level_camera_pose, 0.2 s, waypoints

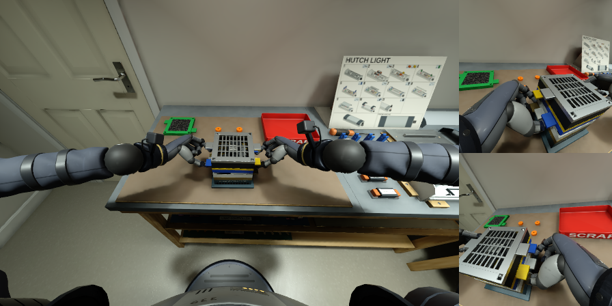R 95 375 315, -72 69 0, 8 8 99, 27, tips 15 18 125, 15 76 126, 7 44 75, -10 40 66, -21 39 59. L -73 375 323, 75 66 1, -8 10 -99, 27, tips 15 -18 125, 15 -75 125, 6 -44 75, -10 -40 66, -21 -39 59. Base. Head 0 48. Camera 466, 0 74 67, 100 0 0
R524594329428569500508508599027t500500500i500500500m500500500r500500500l500500500 L482594331575566501492510401027t500500500i500500500m500500500r500500500l500500500 B500500500 E500500

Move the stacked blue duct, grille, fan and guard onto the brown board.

R524593330428569498505508600026t500499500i500498499m500500499r499500499 L482594330575566502495509401026t502498500m500500499
